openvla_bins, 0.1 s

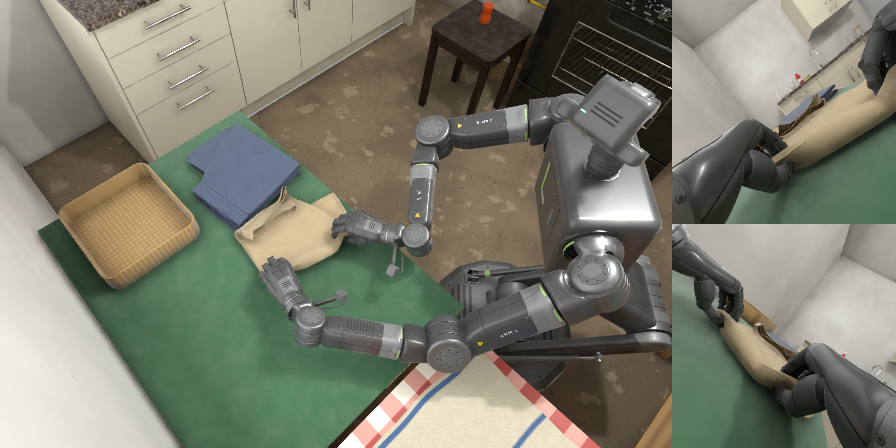R 11 36 1247, -57 23 79, -73 -58 -36, 3, tips 16 42 122, 20 60 125, 4 60 125, -12 58 122, -28 58 109. L -146 123 1191, -30 -3 95, 40 91 15, 3, tips 16 -41 122, 21 -59 125, 4 -60 125, -13 -57 123, -28 -57 110. Base. Camera 1871, 0 -53 -85

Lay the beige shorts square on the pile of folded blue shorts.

128 127 128 128 128 128 0 128 129 128 129 127 128 128 128 128 128 128 128 128 128 128 128 127 127 128 128 128 0 128 128 128 128 128 128 128 128 128 128 128 128 128 128 128 128 128 128
